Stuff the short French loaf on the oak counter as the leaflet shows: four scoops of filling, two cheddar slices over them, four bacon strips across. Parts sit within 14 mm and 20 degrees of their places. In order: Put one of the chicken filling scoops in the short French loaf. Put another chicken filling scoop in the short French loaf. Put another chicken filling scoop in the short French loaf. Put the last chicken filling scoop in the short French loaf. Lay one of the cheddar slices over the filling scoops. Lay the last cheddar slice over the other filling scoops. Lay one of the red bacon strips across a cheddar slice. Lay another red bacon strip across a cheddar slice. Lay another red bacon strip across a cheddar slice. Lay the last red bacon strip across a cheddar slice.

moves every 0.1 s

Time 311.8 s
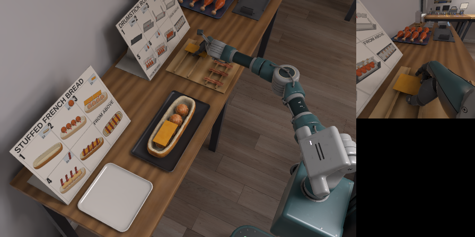C554 R535794566446579530548500588039t515509624i515583625m506544574r491540566l479539560e612749474

Rt500505500i500495500
Rt500499500i500498500
Rt500503500i501494500m500500499r499500499l500500499
Rt500509499i501491499m500500497r500500497l500500497
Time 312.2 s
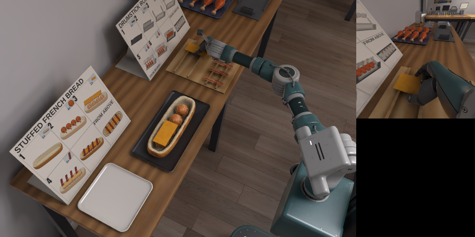C554 R535794566446579530548500588034t515512624i515580625m506544573r490540565l479539559e612749474

Rt501512499i501490499l501500497
R500495498m500500497r500500497
R500488497t501513499i501489499m500500497r500500497l501501498
R500480495500498500500i501488499m500500497l500500498
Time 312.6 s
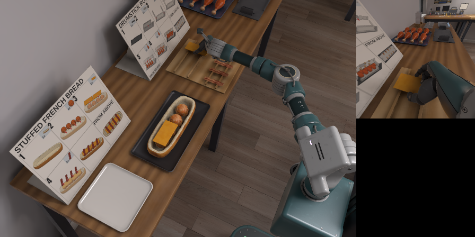C554 R535791566446579530548500588030t515516624i515578625m506544569r490540561l479540556e612748474

R500473493500494500500m500500497r500500497l500500498
R498468488500488500500t500508499i500492499m500500497r500500497l500500498
R497467479500484500500t500505499i500495499m500500497l500501498
R495471469500481500500t500503500i500497500m500501498r499501499
